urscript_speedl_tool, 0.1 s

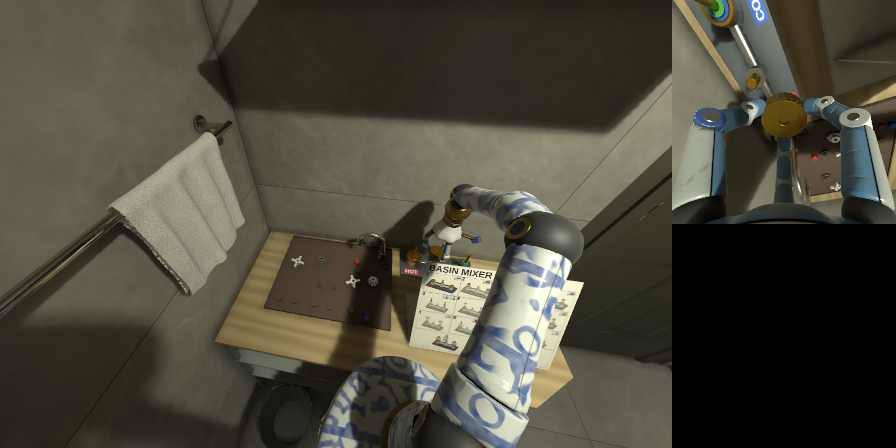R 372 679 539, -1 100 0, -88 -1 -47, 46, tips 0 -31 146, 28 16 146, -26 15 146. Base. Camera 833, 0 71 71, 100 0 0

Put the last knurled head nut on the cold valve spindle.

speedl(in_tool([0.114, -0.226, -0.020, 0.05, -0.06, -0.40]), a=5)
rq_move(198)
set_thumb([0.000, 0.000, 0.000])
set_index([0.000, 0.000, 0.000])
set_middle([0.000, 0.000, 0.000])
set_base([0.000, 0.000, 0.00])
